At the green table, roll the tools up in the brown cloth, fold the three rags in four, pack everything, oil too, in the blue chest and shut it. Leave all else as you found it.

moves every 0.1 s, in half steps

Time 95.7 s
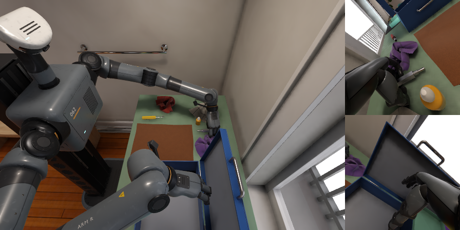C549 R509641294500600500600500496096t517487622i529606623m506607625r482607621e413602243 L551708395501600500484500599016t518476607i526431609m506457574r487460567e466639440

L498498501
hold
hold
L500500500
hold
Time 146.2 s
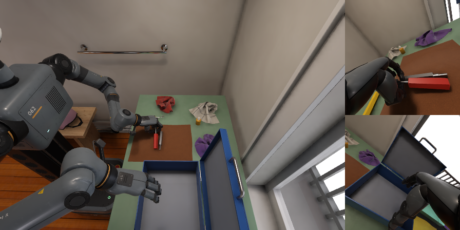C549 R471641295500600500600500495096t517487622i529606623m506607625r482607621e374602244 L473699391524597498413521455000t515463606i524447608m506455563r486458556e394668458

L500506500
L498508501
L500506503500498500500
L501506502
L500508500
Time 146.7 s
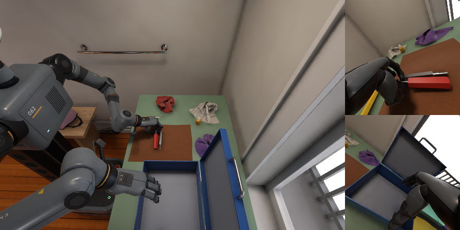C549 R471641295500600500600500495096t517487622i529606623m506607625r482607621e374602244 L473701391524597498414521454000t515463606i524447608m506455563r486458556e393668458

L500508500
L500506500
L500506500
L500508500
L500508500
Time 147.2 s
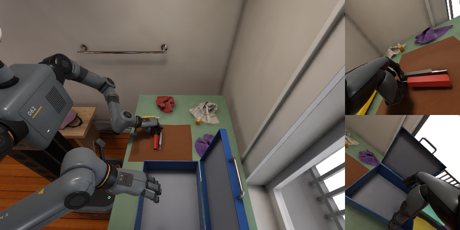C549 R471641295500600500600500495096t517487622i529606623m506607625r482607621e374602244 L473704391524597498414521454000t515463606i524447608m506455563r486458556e393668458

L498506501
L500506503
L501508502
L500508500
L500500500
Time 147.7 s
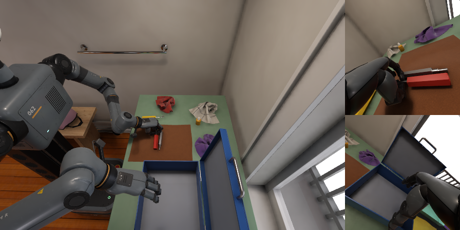C549 R471641295500600500600500495096t517487622i529606623m506607625r482607621e374602244 L473705392525597498414521454000t515463606i524447608m506455563r486458556e392669458

L500498500
hold
hold
hold
hold
L500500500
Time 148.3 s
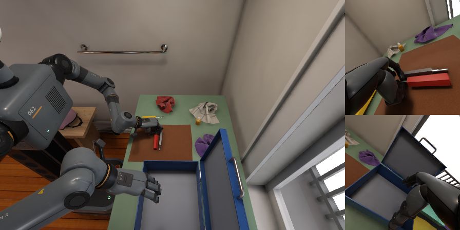C549 R471641295500600500600500495096t517487622i529606623m506607625r482607621e374602244 L473705392524597498414521454000t515463606i524447608m506455563r486458556e392669458

Lt503493497i500507496
Lt501498499i500502499
Lt500501500i500499500
Lt500501500i500499500
Lt500502500i500498500
Lt500502500i500498500
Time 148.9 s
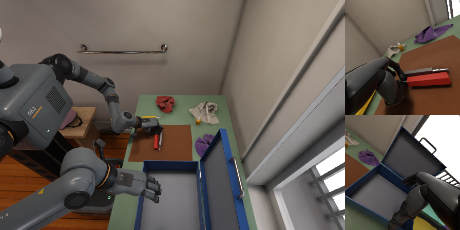C549 R471641295500600500600500495096t517487622i529606623m506607625r482607621e374602244 L473705392524597498414521454000t515466607i525445608m506455563r486458556e392669458

Lt501506500i501492500m500501502r500501502
Lt502504500m500501506r500501505
Lm500502507r500502508
Lt501501501m500501507
Lm500500505r500501505
